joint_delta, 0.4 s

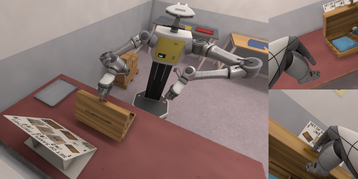R joints 37 53 -27 115 19 -79 56, 722 -349 258, 39 -8 -92, 90 -17 39, 19, tips 15 27 134, 16 77 135, 7 47 80, -11 44 71. L joints 87 61 -104 138 18 -54 121, 538 38 202, 6 -36 -93, -97 20 -14, 7, tips 16 -34 134, 17 -68 135, 7 -47 80, -11 -43 71. Torso joints 715. Base. Camera 1169 -109 847, -69 -10 -71, -23 97 10

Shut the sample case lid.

R309458499588179624594508t499494500i500504501m500500499r500500500 L499499500499499500500500t500500500i500499500m500500500r500499499 B500500500
